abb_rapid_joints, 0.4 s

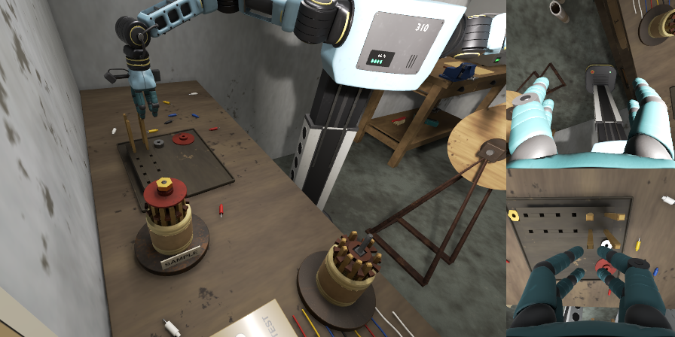R joints 76 128 -102 81 -77 69 -79, 86 -708 1001, 0 0 -100, -88 -48 0, 18, tips 19 -17 131, 19 17 131, -19 17 131, -19 -17 131. L joints 120 43 -93 104 -64 101 -27, 421 150 1259, 0 0 -100, 0 -100 0, 112, tips 19 66 131, 19 -66 131, -19 -66 131, -19 66 131. Torso joints 808. Base. Camera 819 -469 1390, -76 13 -63, 7 99 11
T_ROB_R: MoveAbsJ [76.1,128.5,-102.0,81.2,-77.1,68.8,-79.1], vmax, fine, tool0;
T_ROB_R: g_MoveTo 18.0;
T_ROB_R: Set_thumb [18.6,-17.3,131.5];
T_ROB_R: Set_index [18.6,16.9,131.3];
T_ROB_R: Set_middle [-18.6,17.4,130.8];
T_ROB_R: Set_ring [-18.6,-17.3,131.1];
T_ROB_L: MoveAbsJ [120.3,43.0,-93.1,103.6,-64.2,101.4,-27.4], vmax, fine, tool0;
T_ROB_L: g_MoveTo 111.7;
T_ROB_L: Set_thumb [18.6,66.1,131.0];
T_ROB_L: Set_index [18.6,-66.1,131.0];
T_ROB_L: Set_middle [-18.6,-66.1,131.0];
T_ROB_L: Set_ring [-18.6,66.1,131.0];
Set_torso [807.6];
Set_base [0.0,0.0,0.0];

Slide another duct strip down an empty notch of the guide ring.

T_ROB_R: MoveAbsJ [77.1,126.9,-105.3,79.9,-76.8,66.3,-78.8], vmax, fine, tool0;
T_ROB_R: g_MoveTo 18.6;
T_ROB_R: Set_thumb [18.6,-16.8,131.1];
T_ROB_R: Set_index [18.6,16.9,131.2];
T_ROB_R: Set_middle [-18.6,17.4,131.2];
T_ROB_R: Set_ring [-18.6,-17.5,131.1];
